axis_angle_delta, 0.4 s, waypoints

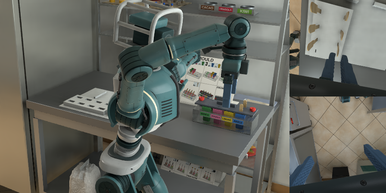R 387 -294 492, 0 0 -100, 0 100 0, 110. L -213 497 146, 0 0 -100, 17 99 0, 14. Base. Camera 520 -1452 930, -30 88 -36, 94 33 2

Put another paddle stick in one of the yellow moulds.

right position: 0.0 0.0 0.0
left position: 0.0 0.0 -4.4; rotation: 0.51 0.85 0.14 0.1
